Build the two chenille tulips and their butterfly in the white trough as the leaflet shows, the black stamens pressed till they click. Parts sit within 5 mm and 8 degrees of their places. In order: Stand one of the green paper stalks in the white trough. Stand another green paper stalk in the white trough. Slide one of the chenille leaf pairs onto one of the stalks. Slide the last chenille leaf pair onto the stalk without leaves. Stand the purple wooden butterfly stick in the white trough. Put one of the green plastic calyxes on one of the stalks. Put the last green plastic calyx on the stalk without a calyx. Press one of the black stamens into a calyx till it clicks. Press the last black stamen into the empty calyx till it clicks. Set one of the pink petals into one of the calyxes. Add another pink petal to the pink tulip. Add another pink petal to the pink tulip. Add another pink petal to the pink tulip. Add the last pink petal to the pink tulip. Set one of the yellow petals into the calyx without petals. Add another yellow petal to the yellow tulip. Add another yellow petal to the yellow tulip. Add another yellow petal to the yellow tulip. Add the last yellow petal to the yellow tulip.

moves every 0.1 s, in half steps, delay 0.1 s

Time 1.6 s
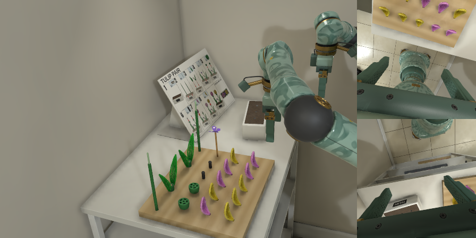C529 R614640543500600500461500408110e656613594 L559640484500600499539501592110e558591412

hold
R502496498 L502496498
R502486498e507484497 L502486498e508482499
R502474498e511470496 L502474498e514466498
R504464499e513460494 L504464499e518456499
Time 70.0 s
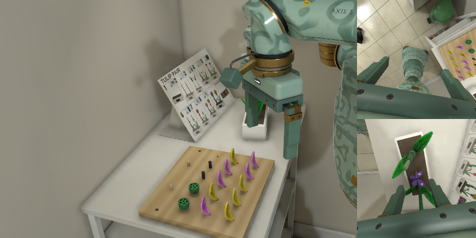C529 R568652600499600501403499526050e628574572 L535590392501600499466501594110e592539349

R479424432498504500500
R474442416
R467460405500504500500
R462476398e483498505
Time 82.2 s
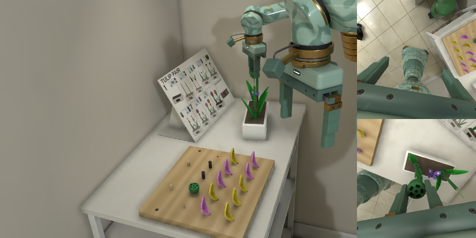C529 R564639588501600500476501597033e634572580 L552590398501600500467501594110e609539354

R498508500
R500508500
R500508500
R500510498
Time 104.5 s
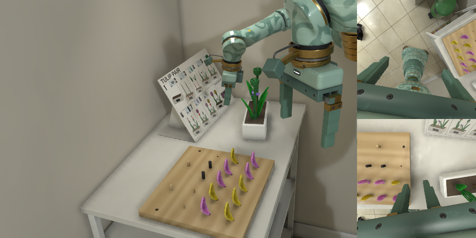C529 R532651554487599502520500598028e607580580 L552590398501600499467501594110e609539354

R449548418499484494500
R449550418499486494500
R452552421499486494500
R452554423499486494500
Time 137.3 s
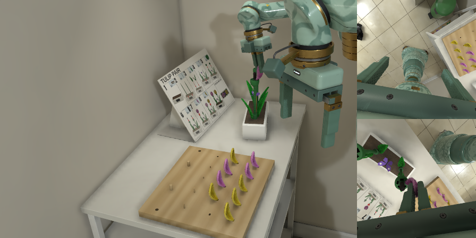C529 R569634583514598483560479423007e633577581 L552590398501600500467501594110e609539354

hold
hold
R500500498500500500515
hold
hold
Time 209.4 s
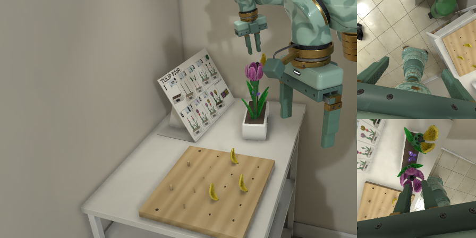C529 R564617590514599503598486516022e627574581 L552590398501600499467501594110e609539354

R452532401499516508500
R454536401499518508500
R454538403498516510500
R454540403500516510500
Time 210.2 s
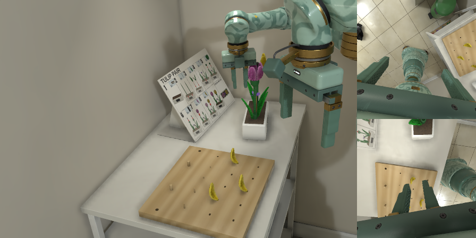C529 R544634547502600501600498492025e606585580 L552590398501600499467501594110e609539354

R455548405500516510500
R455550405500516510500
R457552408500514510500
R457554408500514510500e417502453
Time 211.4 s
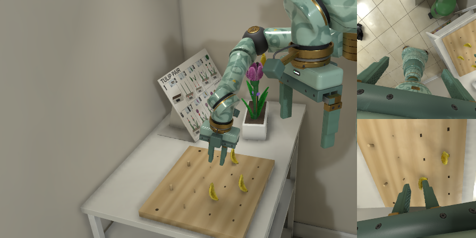C529 R516670490486599507590515460025e557592545 L552590398501600499467501594110e609539354

R490538476
R495520491
hold
hold
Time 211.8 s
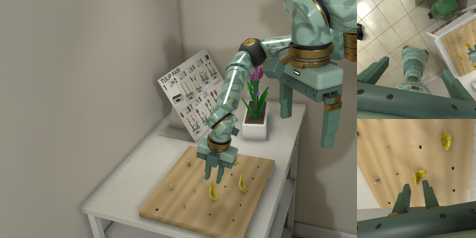C529 R513679483484598508589518457025e553597537 L552590398501600499467501594110e609539354

hold
R498516500500502500500
R496532501498502498500
R493540503498502498500
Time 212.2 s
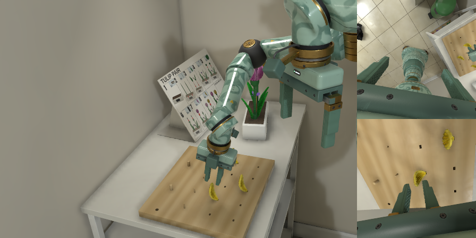C529 R513682483485598508588517456025e553598536 L552590398501600500467501594110e609539354

R495540503
R496530501
R498518502
R500508500
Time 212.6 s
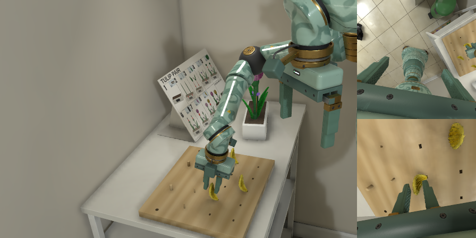C529 R511689483486599508588516456025e553603534 L552590398501600500467501594110e609539354

R500502500
hold
R502500500498500500482
hold
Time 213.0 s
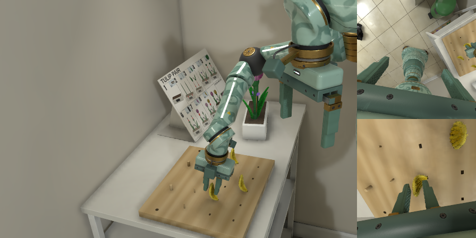C529 R511690483485599507588516456025e553604533 L552590398501600500467501594110e609539354

R502498500500500500500
R500498500500500500497
hold
hold
R502476500
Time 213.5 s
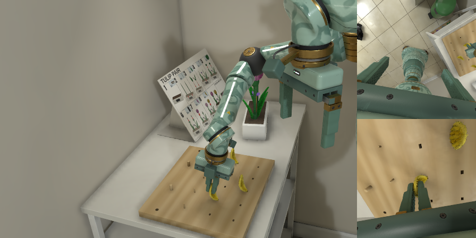C529 R511690484486599507588516455008e553604534 L552590398501600500467501594110e609539354

R501452504
R499432520502496500500
R495420542502490500500
R493422566500484500500e525448559
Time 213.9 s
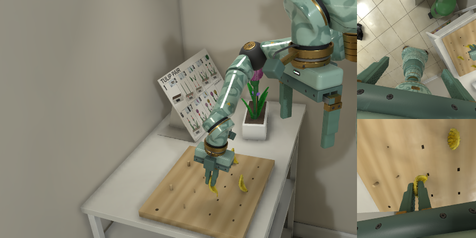C529 R511681485485599507589516457008e554599538 L552590398501600500467501594110e609539354

R492430584500478500500
R495436592500476498500
R498440595500476498500
R502442596502476500500
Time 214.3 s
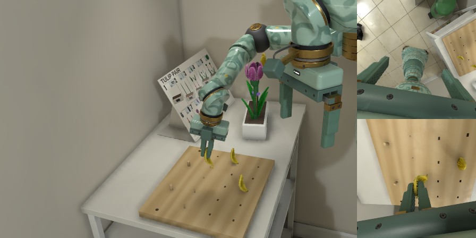C529 R509665502484599505594517471008e562589552 L552590398501600500467501594110e609539354

R504444596502474500500
R508446597500472500500
R512448595500472500500
R519448594500472500500
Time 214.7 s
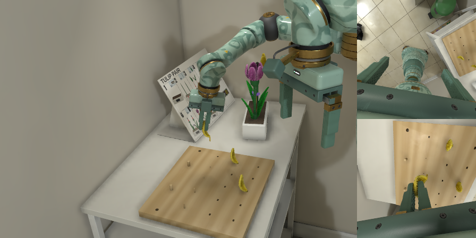C529 R510653523482598501598518490008e575585565 L552590398501600500467501594110e609539354

R522448595500472500500
R527450594502472500500
R531452594502472500500
R537454593500470500500
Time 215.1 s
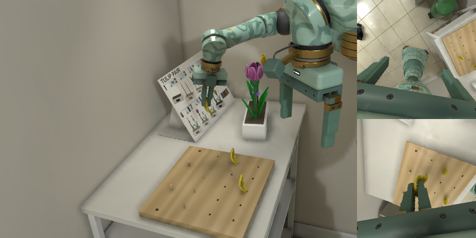C529 R514642544481598497598519511008e590584574 L552590398501600500467501594110e609539354

R542454590498470502500
R546456589500470502500
R550458588500470500500e553508513
R557462585500470500500e551508511
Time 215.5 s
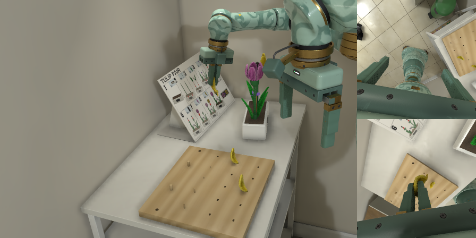C529 R523632564480598493592521533008e604585579 L552590398501600500467501594110e609539354

R561464583500470500500e551504509
R566468580500470500500
R570470577498470500500
R574476575498470500500
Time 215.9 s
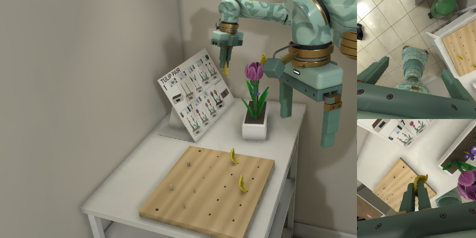C529 R536624582482598488582522553008e615586581 L552590398501600500467501594110e609539354

R579480574500470502500
R583488571500470502500e551482498
R584498567500470500500e547486496
R577518558500474500500e537494498
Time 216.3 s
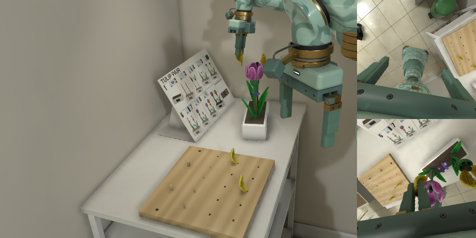C529 R553619599484597484568523570008e627582582 L552590398501600500467501594110e609539354

R567534546500480500500
R542536527500488500500
R518528513500494500500
R506518503
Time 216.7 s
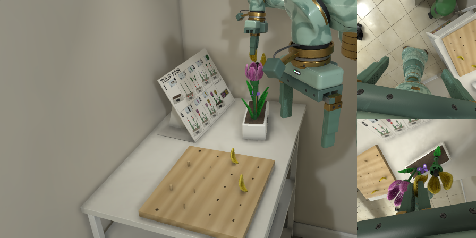C529 R567625609486597481556523580008e634582581 L552590398501600499467501594110e609539354

R502510500
hold
R502500500
hold
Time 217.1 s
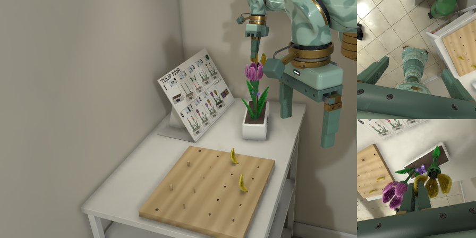C529 R568628609486597481555524580008e635583581 L552590398501600500467501594110e609539354

hold
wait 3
R500500502502498498500
R501500504503498496500
R501502504503498496500
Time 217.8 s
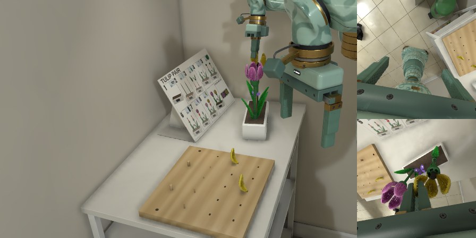C529 R568628610487598482555522581008e635583581 L552590398501600499467501594110e609539354

R501502504503496496500
R501504504
R502506500502498498500
R503508496
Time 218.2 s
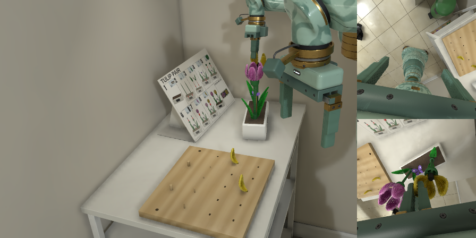C529 R568629611490598483554520582008e633582581 L552590398501600499467501594110e609539354

R503508496
R502506498
R500506500
R500508502
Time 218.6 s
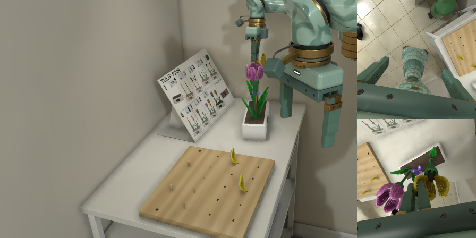C529 R569631610490598483554519582008e634583581 L552590398501600500467501594110e609539354

R500508500
R500508500
R502508500
R502508500
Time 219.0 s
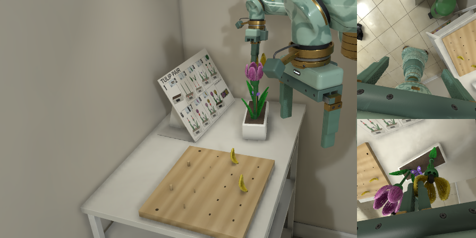C529 R568633610490598483554519582008e634584581 L552590398501600500467501594110e609539354

R500508500
hold
hold
R502500500
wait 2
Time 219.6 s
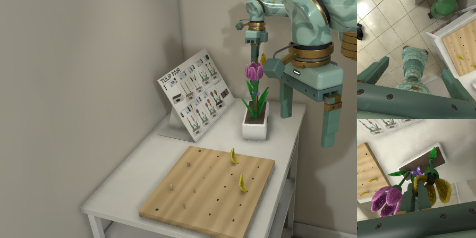C529 R569634611490598483554519582008e634584581 L552590398501600500467501594110e609539354

hold
R500498498500500500514
hold
hold
hold
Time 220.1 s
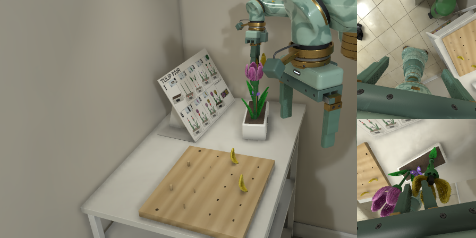C529 R569634610490598483554519582022e634584581 L552590398501600499467501594110e609539354

hold
hold
R503478505e496498501
R505454507
R502430498500498500500
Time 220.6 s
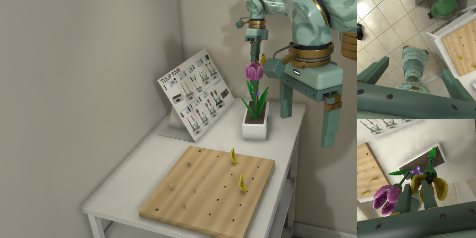C529 R569631611490598483554519582022e634584581 L552590398501600499467501594110e609539354

R499414484500492500500
R490430450502480498500
R483458418507468497500
R478484403509460497500e504496499
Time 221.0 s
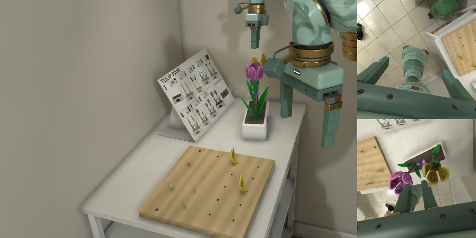C529 R568616604493599485545517588022e634576580 L552590398501600499467501594110e609539354

R475504396509458497500e496508501
R475518396507458497500e485514504
R475526398507458497503e479514505
R474532400508460499500e475512504
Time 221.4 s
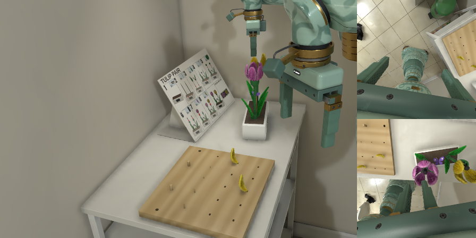C529 R562617582499600490516510598022e633576581 L552590398501600499467501594110e609539354

R476536401508460499500e465516504
R477540399508460499500
R474542400508460501500
R474546404508460503500
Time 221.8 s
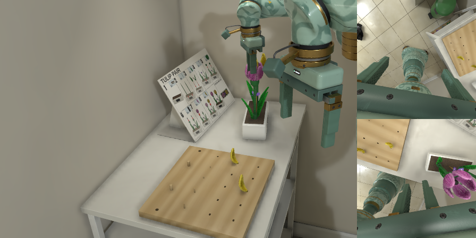C529 R557626560502600498486502599025e626579581 L552590398501600499467501594110e609539354

R474548404506460503500
R474550404506462503500
R473550406507464505500
R475552407507462505500
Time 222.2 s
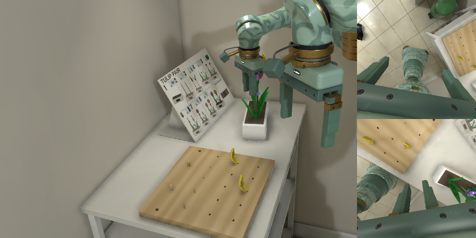C529 R551636540500600504458496591025e611581581 L552590398501600499467501594110e609539354

R475556407505462505500
R475558407505464505500
R475560409505464507500
R475562409505464507500
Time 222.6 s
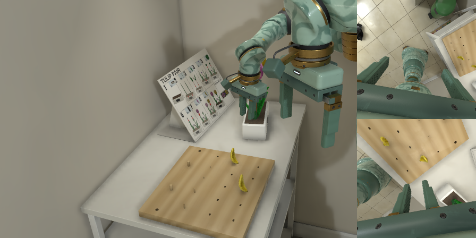C529 R546649520495600508435490575025e591585575 L552590398501600499467501594110e609539354

R476564413505466507500e416530445
R476568415503468507500
R477572419503468507500
R483576430503472507500
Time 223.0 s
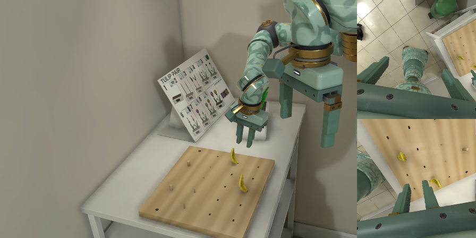C529 R540664501489599509418485556025e573592563 L552590398501600499467501594110e609539354

R485572445501478506500
R490558464499486504500
R497540483500492502500
R499522494
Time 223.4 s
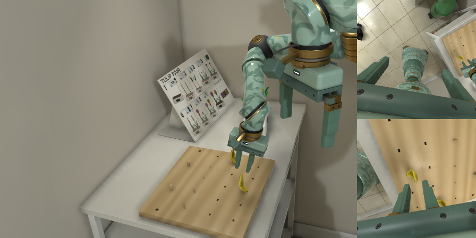C529 R537678491485598509412482544025e564600552 L552590398501600499467501594110e609539354

R500506498
hold
hold
R500514502498500502500
R497530504496502501500
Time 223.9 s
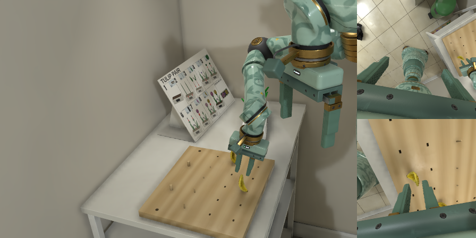C529 R537679490484598509412482543025e563602551 L552590398501600500467501594110e609539354

R497538504496502499500
R497538504496502499500
R497530504
R498518502
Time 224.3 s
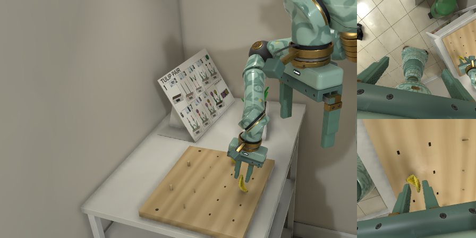C529 R537687491484599506412483545025e564605551 L552590398501600500467501594110e609539354

hold
R500502500
R502500500500500500482
hold
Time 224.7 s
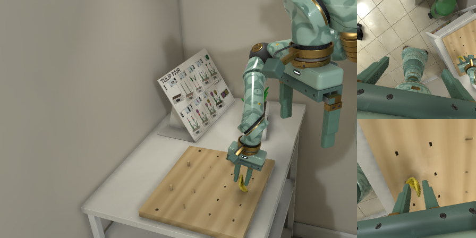C529 R536690491484599506412483545025e564606550 L552590398501600500467501594110e609539354

hold
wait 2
R500500500500500500497
R500500500500500500505
hold
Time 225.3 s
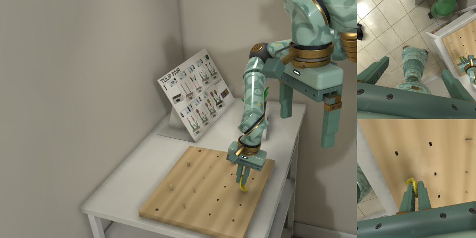C529 R536690491484599506412483545008e564606550 L552590398501600500467501594110e609539354

hold
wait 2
R502478500
R502452502
R506426515500504500500
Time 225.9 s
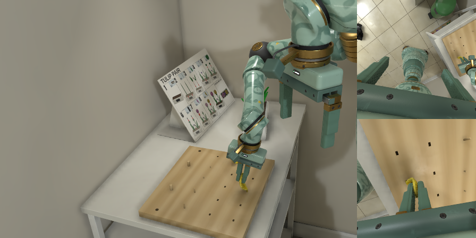C529 R536686491484599506412483545008e564605551 L552590398501600500467501594110e609539354

R510412534500508500500
R515410553502512500500
R519416568502516498500
R522422575500518498500
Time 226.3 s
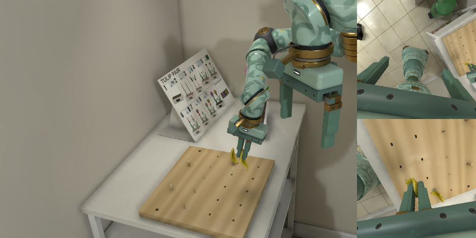C529 R539668500484598507416482551008e570596560 L552590398501600500467501594110e609539354

R521424579500518500500
R523426583502520500500
R524428583502520498500
R524430583502520498500
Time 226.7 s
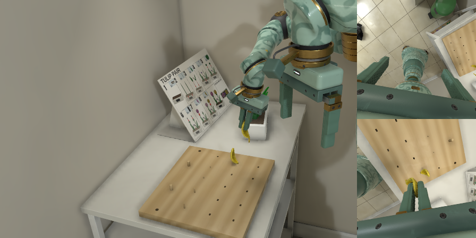C529 R543651517484598509424482562008e585587572 L552590398501600500467501594110e609539354

R524432585502522498500
R524434587502522500500
R525434589502522500500e582490520
R525436589500522498500
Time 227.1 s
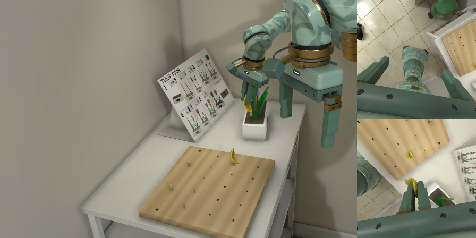C529 R548637536486598513434481573008e604582579 L552590398501600500467501594110e609539354

R525438589500522498500
R525440591502522500500
R527442594502522500500
R529444594502522498500
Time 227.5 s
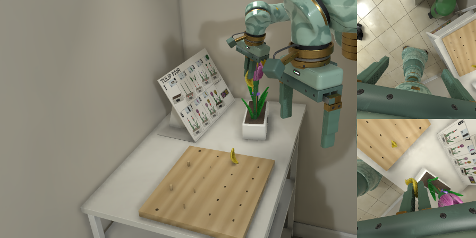C529 R553623555488598515447481583008e620580582 L552590398501600500467501594110e609539354

R529446594502522498500e545482495
R526450596502522500500e541484495
R526452598502524500500e536478494
R528456600502524500500e530474493
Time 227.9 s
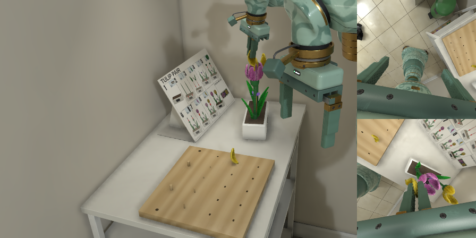C529 R559612576491598517461481590008e631576581 L552590398501600500467501594110e609539354

R529462602502524500500e521478493
R529470604504526499500
R531478607504526499500
R530492609502526500500
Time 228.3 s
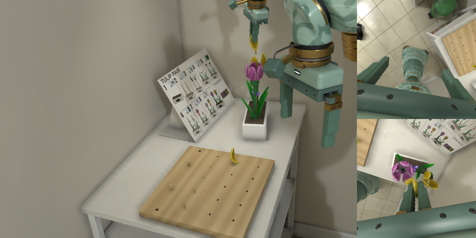C529 R565605598495598520479480596008e636571579 L552590398501600500467501594110e609539354

R531510605502524500500e498504502
R527540592504522499500
R522566577504518499500
R514582549504512499500
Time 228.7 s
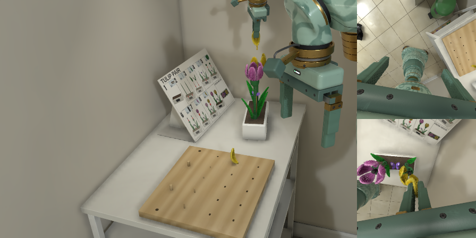C529 R571610619499598521495479598008e636571580 L552590398501600500467501594110e609539354

R508584526e503548505
R502562511502502500500
R501538504
R502520500
